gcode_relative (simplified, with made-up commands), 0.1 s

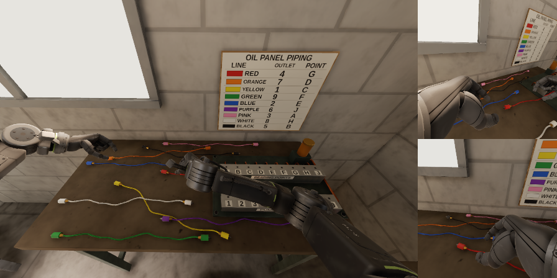R 484 112 114, 15 61 -78, 97 -24 0, 16, tips 13 19 105, 13 59 105, 5 37 63, -8 34 56, -18 33 50. L 497 349 179, -18 -69 -70, -98 20 4, 17, tips 12 -18 104, 13 -60 106, 5 -37 63, -8 -34 55, -18 -33 50. Base. Head 0 42. Camera 137 2 571, 74 0 -67, 0 -100 0

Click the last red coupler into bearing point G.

T1 G91 G1 X10.2 Y4.5 Z-8.2 A2.4 B-1.5 C1.5 S16.4
